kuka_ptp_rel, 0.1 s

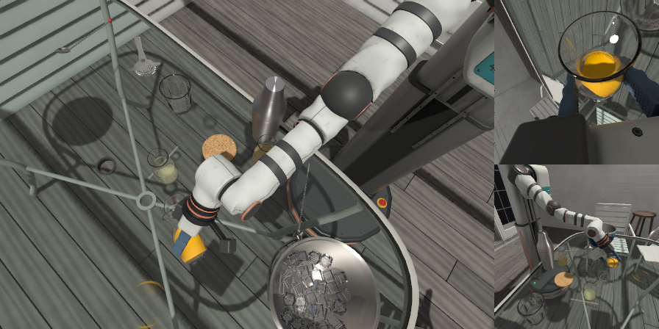R joints 47 5 35 12 -41 70, 670 -259 95, 67 5 -74, -73 -18 -66, 58. Torso joints 780. Camera 633 -145 691, -32 -22 -92, -67 74 6

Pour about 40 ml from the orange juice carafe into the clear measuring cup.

PTP_REL {A1 0.84, A2 -0.08, A3 -2.41, A4 -0.19, A5 1.42, A6 1.39}
GRIP(48.1)
